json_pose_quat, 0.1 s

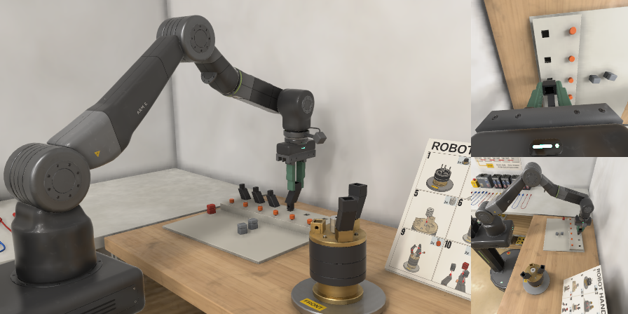R 742 -63 106, 0 5 -100, -100 9 0, 25. Base. Camera -393 -896 466, 72 67 -19, 67 -74 -4
{"arm": {"position": [0.742, -0.063, 0.106], "rotation": [0.018, -0.674, 0.738, 0.016], "gripper": 0.025}, "base": [0.000, 0.000, 0.000]}

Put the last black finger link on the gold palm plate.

{"arm": {"position": [0.733, -0.071, 0.129], "rotation": [0.017, -0.654, 0.756, 0.016], "gripper": 0.000}}
